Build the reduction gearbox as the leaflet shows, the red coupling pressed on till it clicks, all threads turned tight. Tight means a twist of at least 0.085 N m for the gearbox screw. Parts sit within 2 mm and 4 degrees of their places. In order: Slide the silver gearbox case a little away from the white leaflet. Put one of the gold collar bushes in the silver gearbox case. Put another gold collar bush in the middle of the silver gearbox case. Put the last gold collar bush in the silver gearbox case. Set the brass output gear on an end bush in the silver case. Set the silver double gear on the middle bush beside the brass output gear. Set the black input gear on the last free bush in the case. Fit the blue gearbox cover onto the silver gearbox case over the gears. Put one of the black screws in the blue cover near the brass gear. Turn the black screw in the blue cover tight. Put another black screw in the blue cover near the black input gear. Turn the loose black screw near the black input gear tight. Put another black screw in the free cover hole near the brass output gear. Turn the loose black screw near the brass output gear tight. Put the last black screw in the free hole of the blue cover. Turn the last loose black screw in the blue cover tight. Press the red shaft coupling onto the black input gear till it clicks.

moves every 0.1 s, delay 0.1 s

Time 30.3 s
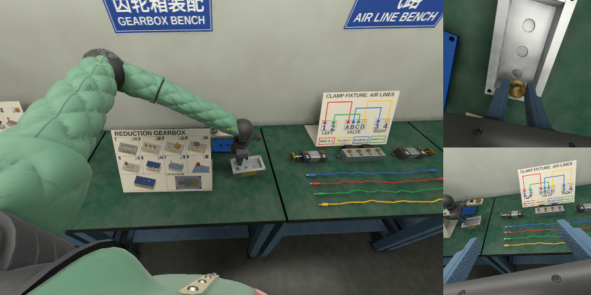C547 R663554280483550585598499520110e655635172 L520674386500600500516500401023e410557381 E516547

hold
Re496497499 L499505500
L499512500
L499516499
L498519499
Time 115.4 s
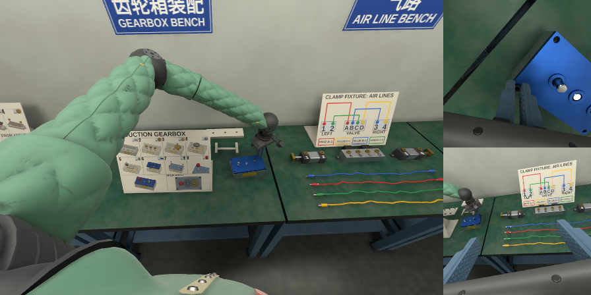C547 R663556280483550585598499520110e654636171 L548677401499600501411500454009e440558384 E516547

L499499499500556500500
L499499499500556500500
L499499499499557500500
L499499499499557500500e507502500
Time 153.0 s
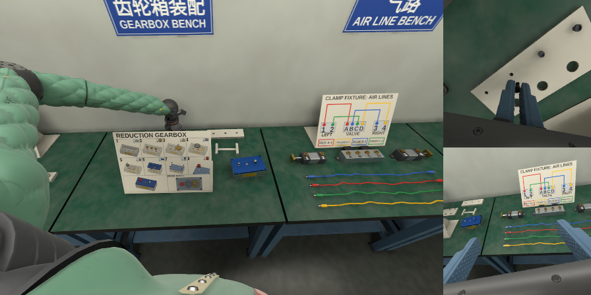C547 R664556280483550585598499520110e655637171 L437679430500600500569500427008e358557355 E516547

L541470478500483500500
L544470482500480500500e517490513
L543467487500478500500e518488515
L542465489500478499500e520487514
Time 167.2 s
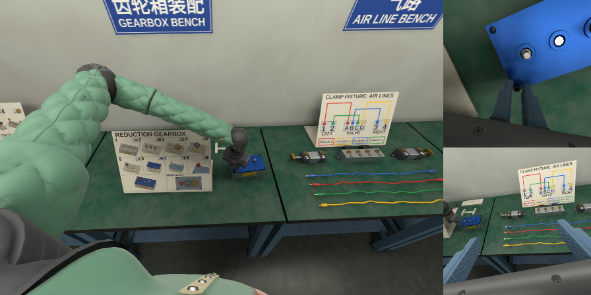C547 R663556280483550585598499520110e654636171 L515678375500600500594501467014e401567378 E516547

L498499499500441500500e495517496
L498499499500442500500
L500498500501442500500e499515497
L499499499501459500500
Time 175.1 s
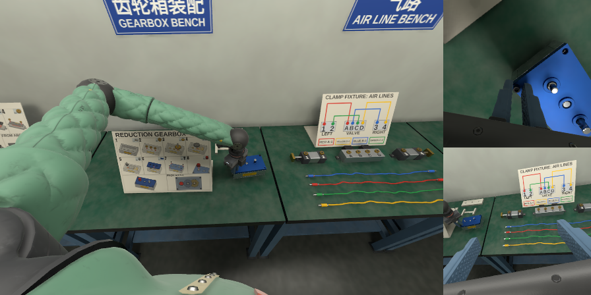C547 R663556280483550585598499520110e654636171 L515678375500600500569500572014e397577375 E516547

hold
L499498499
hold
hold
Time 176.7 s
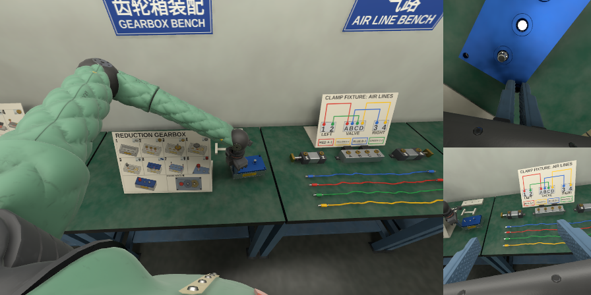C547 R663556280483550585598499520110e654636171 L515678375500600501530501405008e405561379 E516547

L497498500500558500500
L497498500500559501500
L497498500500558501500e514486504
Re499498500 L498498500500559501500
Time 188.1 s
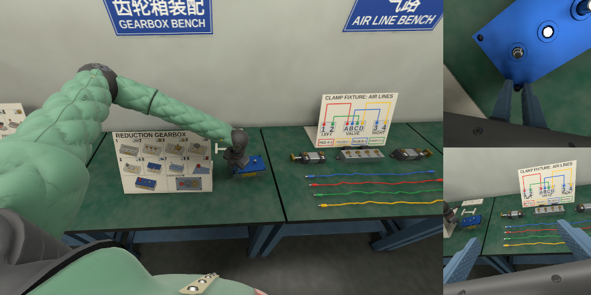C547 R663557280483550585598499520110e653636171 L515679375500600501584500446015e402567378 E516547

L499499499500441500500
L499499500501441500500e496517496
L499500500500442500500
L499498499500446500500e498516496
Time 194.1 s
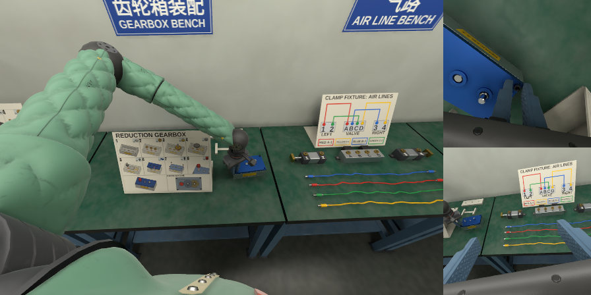C547 R663557280483550585598499520110e653636171 L515679375500600500424500435014e411552381 E516547

L499499499500442500500e494517498
L499499499500442499500
L499499499501442499500e494517497
L499499499501441500500
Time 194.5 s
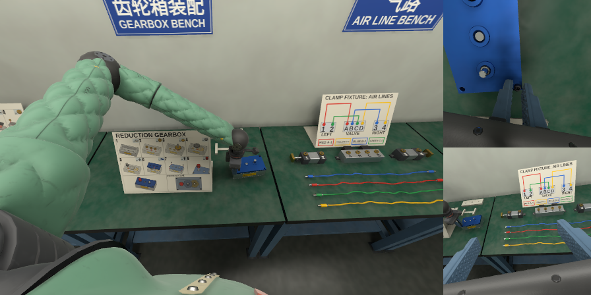C547 R663557280483550585598499520110e653637171 L514679375500600500508500400014e405561379 E516547

L499498500500442500500e498515498
L498500499500441500500
L499498500501441500500
L499498499501441500500e496516497
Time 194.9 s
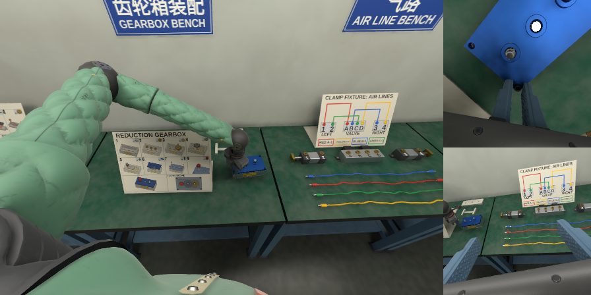C547 R663557280483550585598499520110e653636171 L515679375500600500580500439014e402567378 E516547

L499499499500442500500
L499499499500443499500e496517496
L499500499500442499500
L499499499501442500500e497517496
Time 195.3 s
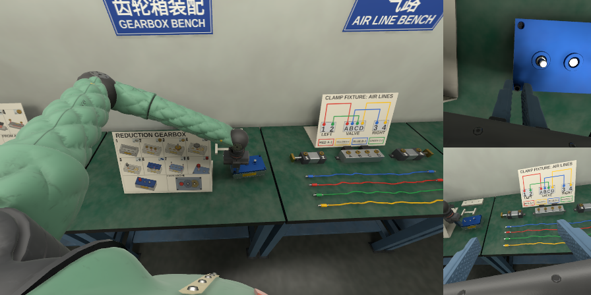C547 R663557280483550585598499520110e653637171 L515679375500600500598500519014e398574376 E516547

L499499499500443500500
L499499499500456500500e499513497
L498500499500478500500
hold
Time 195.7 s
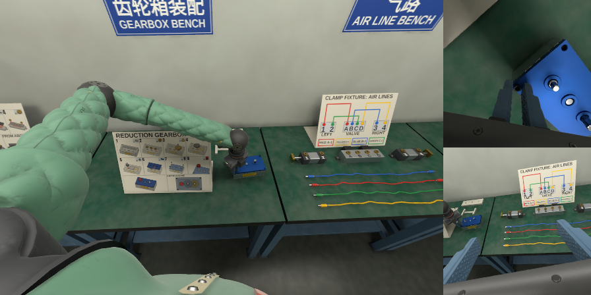C547 R663557280483550585598499520110e653637171 L515679375500600500571500570014e397578374 E516547

hold
L499498500500500500486
hold
hold
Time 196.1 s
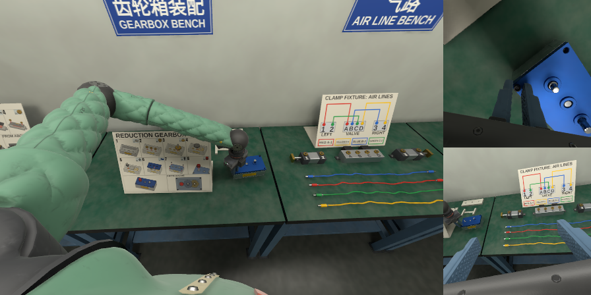C547 R663557280483550585598499520110e653637171 L515679375500600500570500572008e397579374 E516547

L499499499
hold
L499499499500515500500
L499499499500537500500e508490505
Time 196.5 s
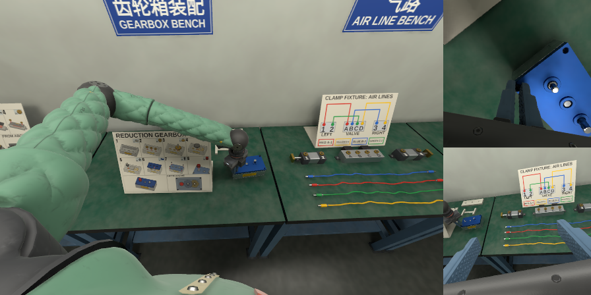C547 R663557280483550585598499520110e653637171 L515679375500600500571500570008e397579374 E516547

L499499499500553500500
L499499499500558500500e510485506
L499499499500559500500
L499499499500558500500e512485506
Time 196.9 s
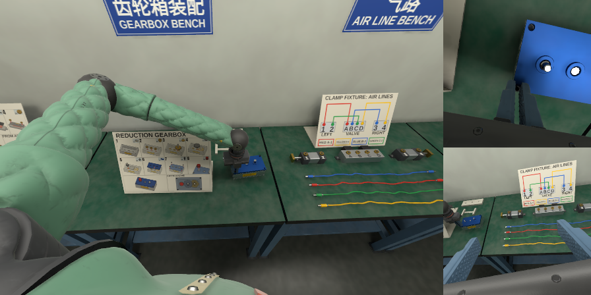C547 R663557280483550585598499520110e653637171 L515679375500600500600500492008e400572377 E516547

L499499499500558500500
L499499499500559500500e513484506
L498500499500558500500
L498500499500558500500e512485505
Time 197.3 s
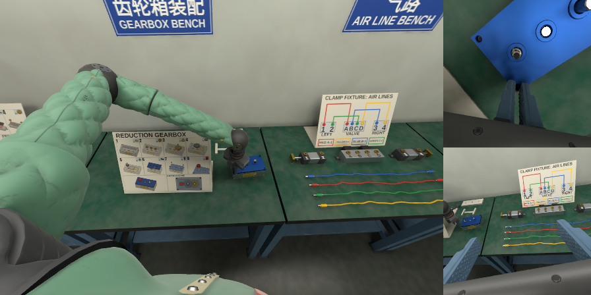C547 R663557280483550585598499520110e653637171 L515679375500600500562500421008e403565379 E516547

L498500499500559500500
L498500499500558500500e514484505
L498500499500558501500
L498500499500558501500
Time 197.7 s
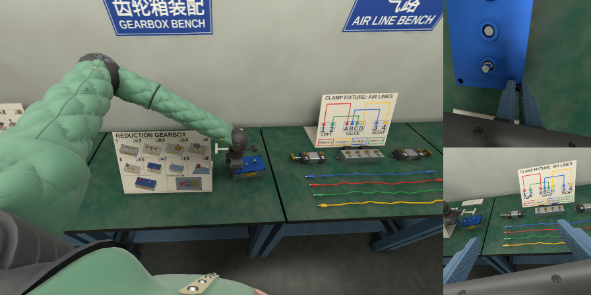C547 R663557280483550585598499520110e653637171 L515679375500600500482500402008e407558380 E516547

L498500499500559500500e514487504
Re502499501 L498500500500559500500
L498500500500558500500
L498500500500557501500
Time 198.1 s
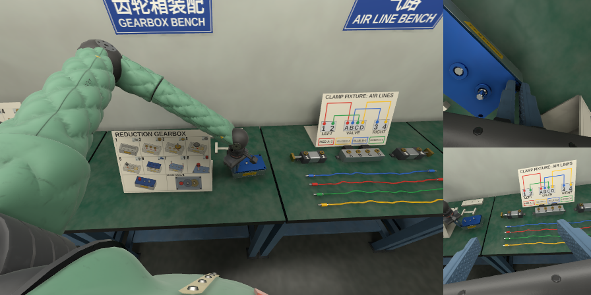C547 R663556280483550585598499520110e653636171 L515679375500600500415500448008e411551382 E516547

L498500500500558500500
L498500500500558500500e513490503
Re501498500 L499500500500558500500
L499500500501559500500e518487503
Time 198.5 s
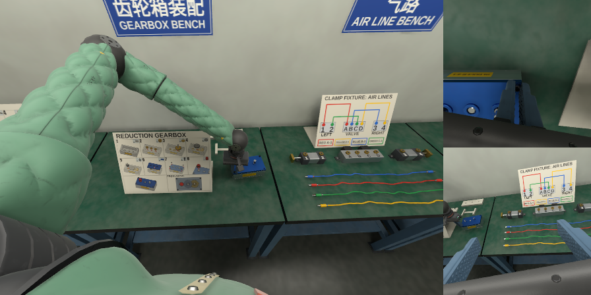C547 R663558280483550585598499520110e652638171 L515681375500600500404500528008e415548382 E516547

Re506502502 L499500500501559500500
L499500500501558500500
L499500500500558501500
L499500500500548501500e515491502
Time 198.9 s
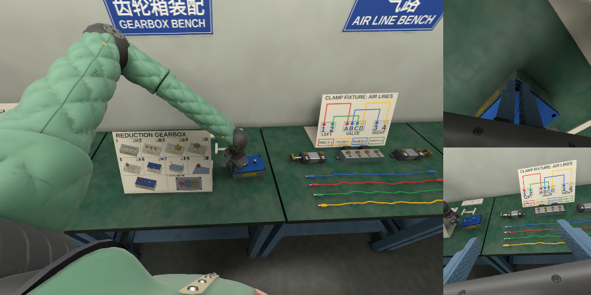C547 R663557280483550585598499520110e653636171 L514679375500600500457500590008e419541383 E516547

L499500500500526500500
hold
hold
hold
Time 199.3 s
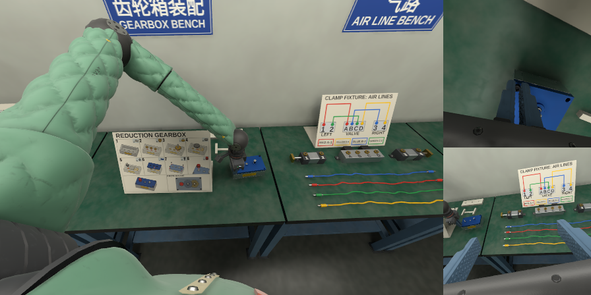C547 R663557280483550585598499520110e653637171 L514679375500600500479500598008e421540383 E516547

L499500500501500500510
L499500500501500500507
hold
hold
L500498499500489499500
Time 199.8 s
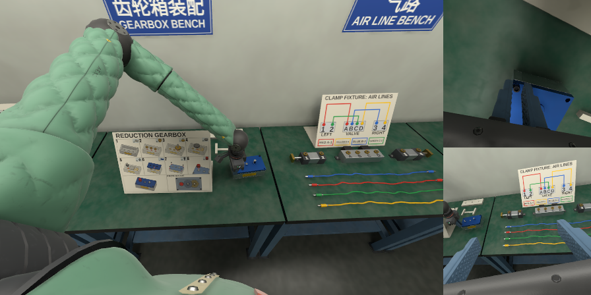C547 R663557280483550585598499520110e653637171 L514680375499600500479500598015e421540383 E516547

L499497499500467499500
L498498499500450500500e495512500
L498499499500444500500
L500499499500443500500
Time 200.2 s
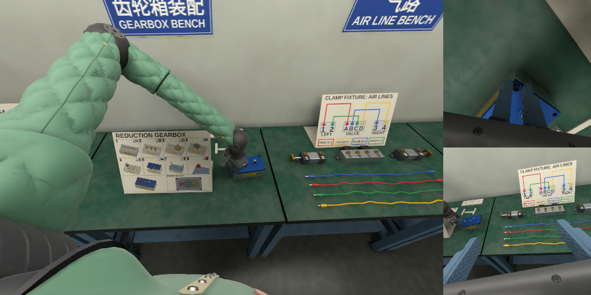C547 R663557280483550585598499520110e653637171 L514679375500600500427500569015e417543382 E516547

L499499499500442500500e495514500
Re502498500 L499499499501442500500
L499499499501443500500e493516499
L498501498500442499500e492519499
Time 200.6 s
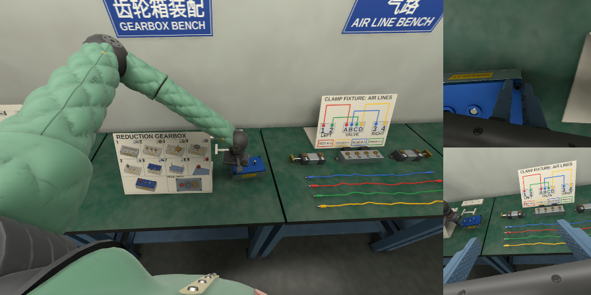C547 R663557280483550585598499520110e653637171 L514679375499600500400499493015e414549382 E516547

L500497500500442499500
L499499500500445500500e495514499
L498500499500464500500
L499498499501485500500
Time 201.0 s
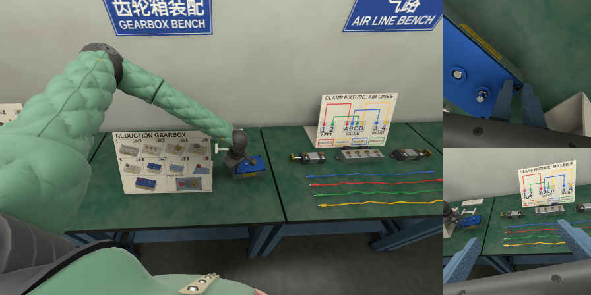C547 R663557280483550585598499520110e653637171 L515679375500600500430499429015e410554381 E516547

hold
hold
L499499499500501499485
hold
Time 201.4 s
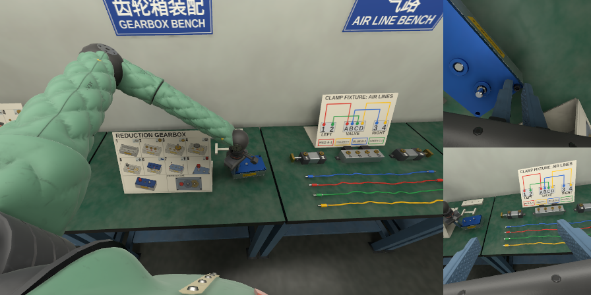C547 R663557280483550585598499520110e653637171 L515679375500600500432500427015e409554381 E516547

L498499500500500500500
hold
L499499500500502500500
L499499500500521500500
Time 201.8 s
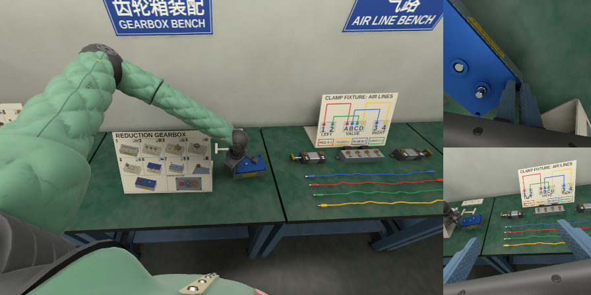C547 R663557280483550585598499520110e653637171 L514679375500600500431500428008e409554381 E516547

L499499499500542500500e512491503
L499499499500555500500
L499499499500558500500e516487503
L499499500500557500500
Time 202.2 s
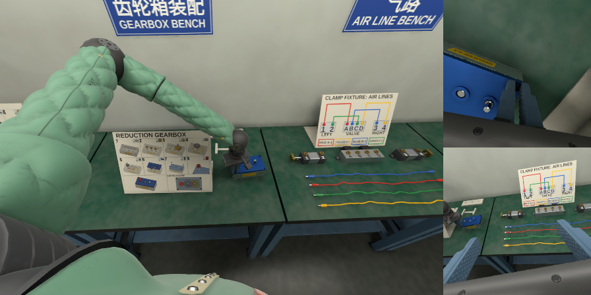C547 R663557280483550585598499520110e653637171 L515679375500600500401500488008e413549382 E516547

L499499499500559500500
L499499499500559500500e513490502
L498499499500558500500
L499499500500558500500e516488502
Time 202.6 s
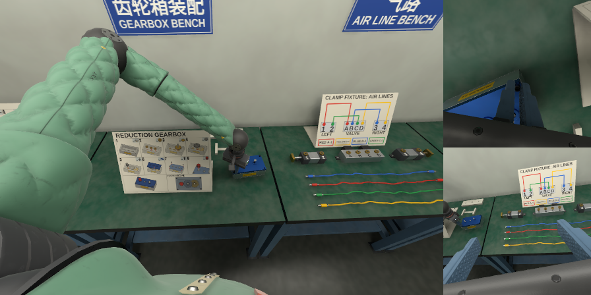C547 R663556280483550585598499520110e654636171 L515679375500600500425500566008e417543382 E516547

L499499500500557500500
L499499500500548500500
L498499499500527500500
hold
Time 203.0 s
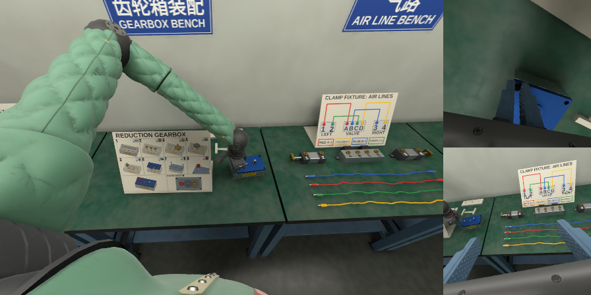C547 R663557280483550585598499520110e653636171 L514679375500600500476500597009e420540383 E516547

hold
hold
L499499499501500500515
hold
hold
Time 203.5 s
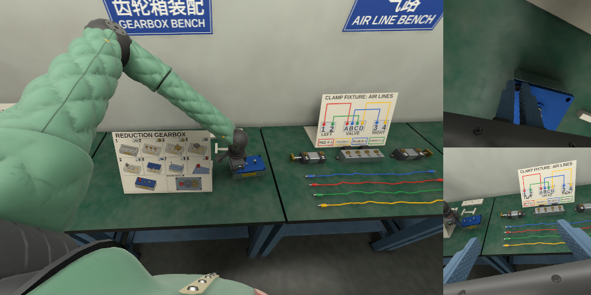C547 R663557280483550585598499520110e653636171 L514679375500600501479500598009e420540383 E516547

hold
L499496500
L499489500e491508499
L498479500e477514497
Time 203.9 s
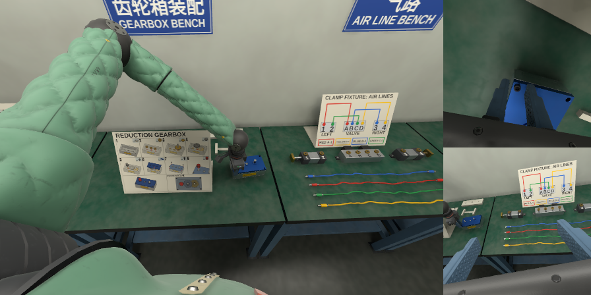C547 R663557280483550585598499520110e653636171 L515678375500600501479499598024e419540382 E516547

L496470501e470514495
L492462505
L486457510
L480454518
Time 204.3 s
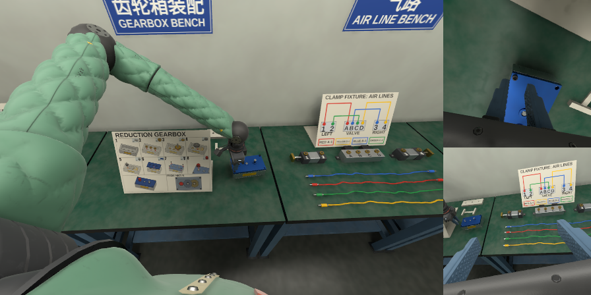C547 R663556280483550585598499520110e654636171 L513665377500600501479499598024e406538379 E516547

L472459523
L466465529499498500500e465481486
L462474532499493500500e466489486
L463481532500484500500e462509486
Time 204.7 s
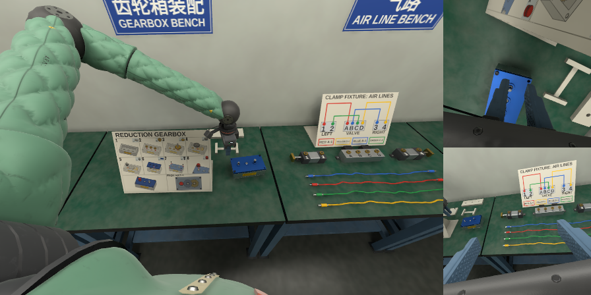C547 R663556280483550585598499520110e653636171 L501649387500600500477500597024e390530373 E516547

L468489527500473500500e470518489
L473494522500465501500
L479496518500462501500
L481497517501462500500
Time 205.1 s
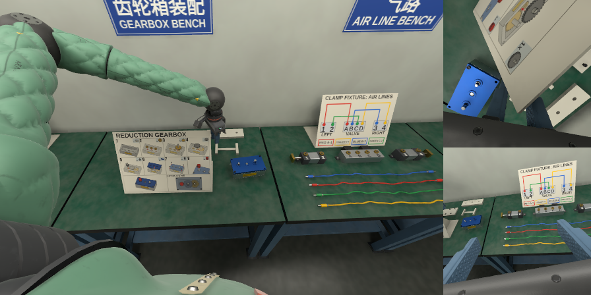C547 R663557280483550585598499520110e654637171 L490646397500600500447500584024e381535369 E516547

L480499516501462500500e490501495
L479500516500462500500
L480500516500463500500
L480502516500463500500
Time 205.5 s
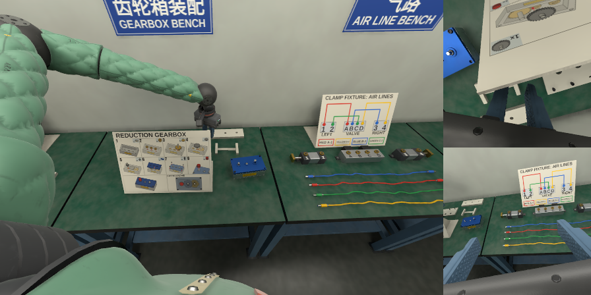C547 R664557280483550585598499520110e654637171 L481646405500600500407500538024e373536365 E516547

L480503516501462500500e496503498
L480504517501462500500e496503498
L481504516500463500500e497505499
L481506515500463500500e497506499
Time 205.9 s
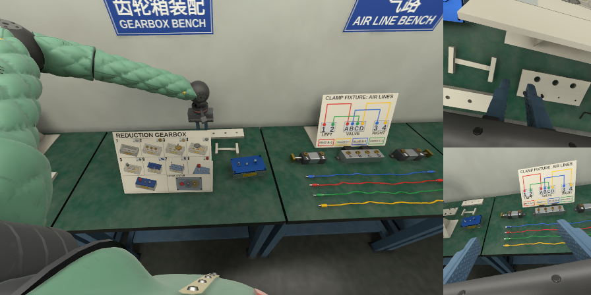C547 R664557280483550585598499520110e654637171 L475647411500600500400500491024e371537364 E516547

L481506515501463500500e497506499
L481508515501462500500e499506500
L481508515500462499500e499506500
L482510514500463499500e499507500
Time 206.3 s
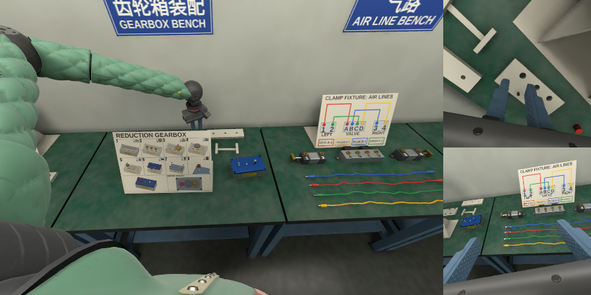C547 R664557280483550585598499520110e654637171 L467650418499600500420500440024e368539362 E516547

L482511515500463500500e502508502
L483512514500462500500e502508502
L484512513501463500500e502508502
L484514513501462500500e501516502
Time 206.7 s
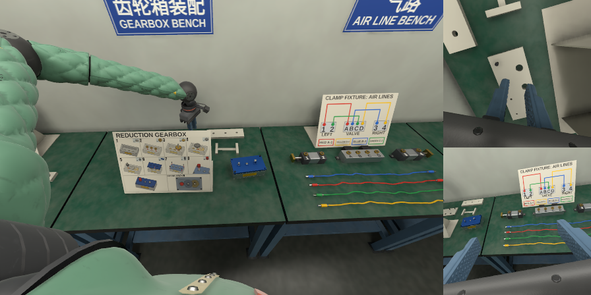C547 R664557280483550585598499520110e654637171 L460656425500600500469500405024e367542362 E516547

L484515512500462500500e499524501
L484516511500463500500e500521501
L485518511501463500500
L487519511501462500500
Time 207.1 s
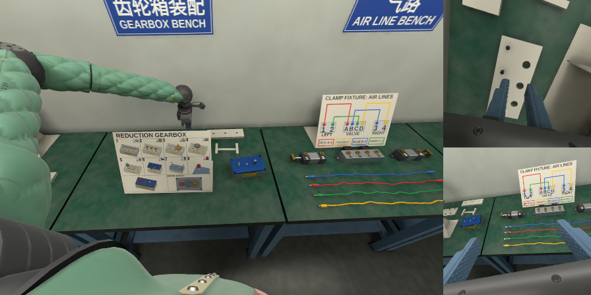C547 R664556280483550585598499520110e654636171 L453662430500600500523500403024e366549361 E516547

L488522510500464500500
L488525509500470500500
L489527507501479500500
L493520505501489500500e510511506
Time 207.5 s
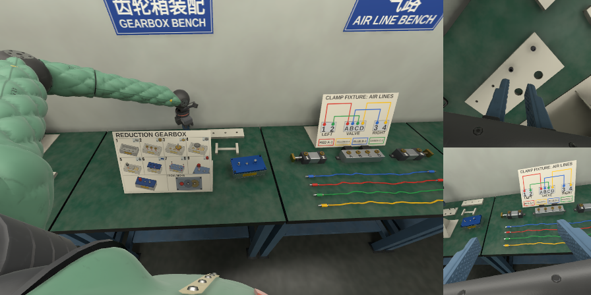C547 R664556280483550585598499520110e654636171 L449672435500600500565500424024e367554362 E516547

L496510502e508505505
Re501498501 L499501500500499500500e507502504
Le505503503
hold
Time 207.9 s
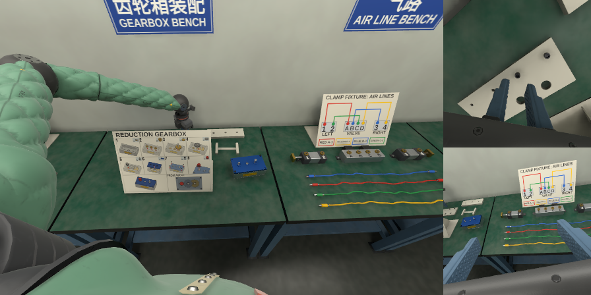C547 R664556280483550585598499520110e654636171 L447677436500600500570500428024e368555362 E516547

L499504499
L499509500
L499514500
L499516499
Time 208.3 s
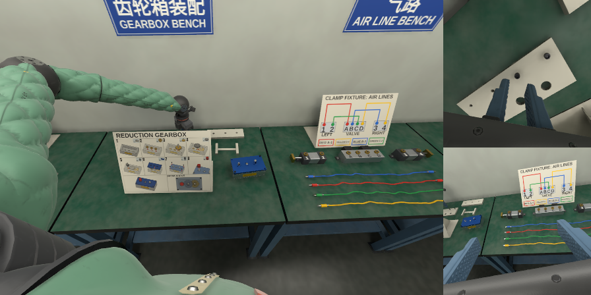C547 R664557280483550585598499520110e654637171 L447680436500600500570500428024e369558363 E516547

L499515499501500499500
L499513499
L499510499
L500509499
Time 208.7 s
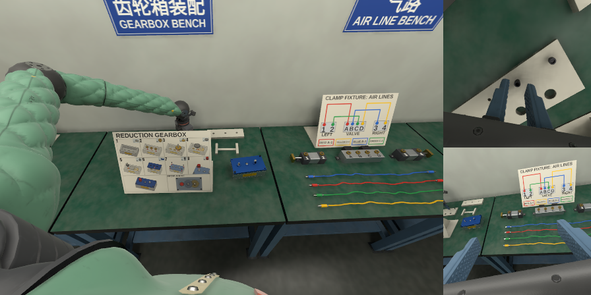C547 R664557280483550585598499520110e654637171 L447686436500600500570500428024e370561364 E516547

L500507499
L499503499
hold
L499499499
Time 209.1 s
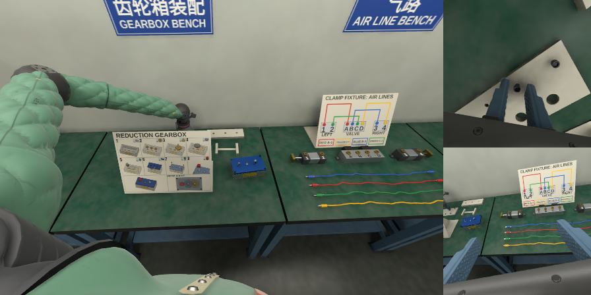C547 R664557280483550585598499520110e654637171 L447689436500600500570500428024e371562364 E516547

hold
L500499499500500500476
hold
hold
hold
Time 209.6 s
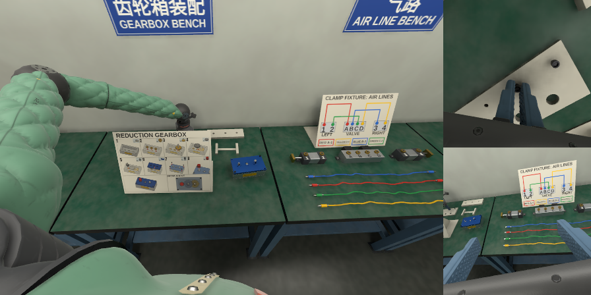C547 R664557280483550585598499520110e654637171 L448689436500600500570500428009e371562364 E516547

L499495500
L499488500
L499482499e502492502
L499478498
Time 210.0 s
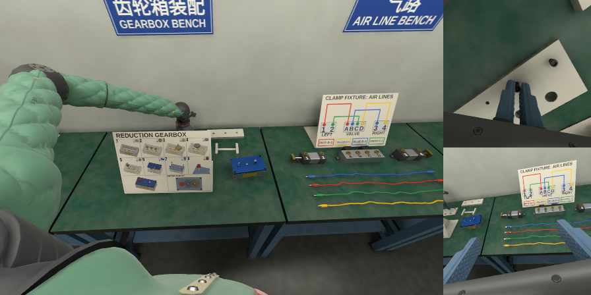C547 R664557280483550585598499520110e654637171 L448686436500600500570500428008e370560364 E516547

L500472498
L503464497
L510454494
Re504497501 L518451489e501479501
